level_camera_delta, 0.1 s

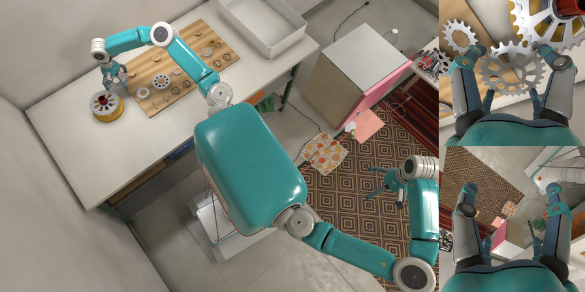R 551 1050 268, 0 100 0, -49 0 87, 126, tips 0 -73 123, 72 0 123, 0 72 123, -72 0 123. L -503 1237 839, 0 100 0, -60 0 -80, 104, tips 0 59 124, 58 0 124, 0 -58 124, -59 0 123. Base. Camera 1332, -1 93 37, 100 1 0

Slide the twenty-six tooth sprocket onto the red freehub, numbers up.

R500500500500500500500r500500500 L482474461500500500485t500497500i495500501m500504501r505500501 B500500500
